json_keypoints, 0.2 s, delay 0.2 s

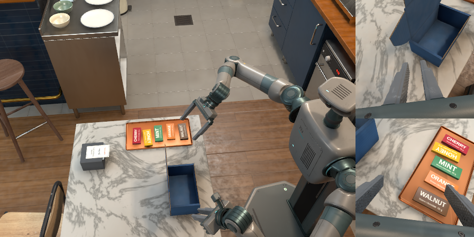R 570 -334 120, 63 9 -77, 23 -97 7, 128. L 667 170 204, 35 -53 -77, -83 -55 0, 24. Base. Camera 870 715 1439, -15 -64 -75, -97 23 -1
{"right": {"points": [494.9, -345.1, 212.4, 553.8, -262.0, 114.9, 587.2, -405.8, 124.8]}, "left": {"points": [625.2, 234.1, 296.0, 649.2, 158.0, 203.7, 685.7, 182.2, 203.6]}, "base": [0.0, 0.0, 0.000]}

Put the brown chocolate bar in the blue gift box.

{"right": {"points": [495.5, -391.5, 175.5, 566.0, -324.1, 73.7, 552.9, -471.5, 74.6]}, "left": {"points": [626.1, 233.6, 294.8, 650.3, 157.5, 202.7, 686.8, 181.7, 202.6]}, "base": [0.0, 0.1, 0.000]}
